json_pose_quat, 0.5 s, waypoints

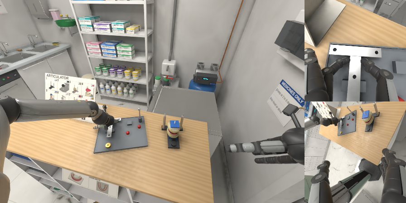R 393 -185 365, 20 64 -74, 42 -74 -52, 126, tips 0 -75 145, 23 74 147, 0 74 147, -23 74 147. L 653 440 32, 54 22 -81, 38 -93 0, 24, tips 0 22 145, 23 -99 132, 0 -20 146, -23 -100 131. Base. Camera 138 21 695, 76 19 -62, 24 -97 0
{"right": {"position": [0.393, -0.185, 0.365], "rotation": [0.317, -0.918, -0.172, -0.168], "gripper": 0.126, "thumb": [0.000, -0.075, 0.145], "index": [0.023, 0.074, 0.147], "middle": [0.000, 0.074, 0.147], "ring": [-0.023, 0.074, 0.147]}, "left": {"position": [0.653, 0.440, 0.032], "rotation": [0.058, -0.934, -0.183, -0.300], "gripper": 0.024, "thumb": [0.000, 0.022, 0.145], "index": [0.023, -0.099, 0.132], "middle": [0.000, -0.020, 0.146], "ring": [-0.023, -0.100, 0.131]}, "base": [0.000, 0.000, 0.000]}

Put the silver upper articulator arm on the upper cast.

{"right": {"position": [0.393, -0.186, 0.365]}, "left": {"position": [0.653, 0.440, 0.038], "rotation": [0.057, -0.935, -0.180, -0.300], "gripper": 0.007, "thumb": [0.000, -0.003, 0.134], "index": [0.023, -0.090, 0.139], "middle": [0.000, 0.016, 0.128], "ring": [-0.023, -0.089, 0.139]}}
